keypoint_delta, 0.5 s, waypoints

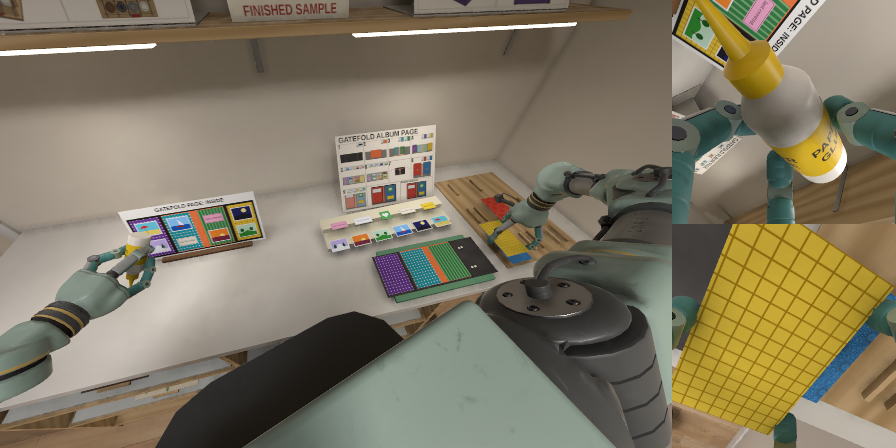R 581 602 469, 0 100 0, 97 0 25, 110, tips 0 -65 147, 53 32 147, -54 32 147. L -430 419 276, 6 30 95, -96 -25 14, 34, tips 0 35 147, 19 -9 145, -15 -12 144. Base. Head -29 49. Camera 685, 0 75 66, 100 0 0

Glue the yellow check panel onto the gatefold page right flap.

R497498499505500502496499500t500502500i499499500m501499500 L497501499513504498485496502t500475491i497510497m505518493 B500501500
